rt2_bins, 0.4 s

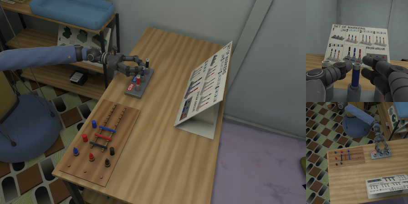R 900 138 114, 100 -3 3, -3 -100 2, 19, tips 0 -21 176, 15 21 178, -15 20 178. Base. Camera 1149 -723 886, -12 64 -76, 96 28 8

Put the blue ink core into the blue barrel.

0 124 90 173 138 163 129 222 128 127 128 128 128 128 128 128 128 128 128 128
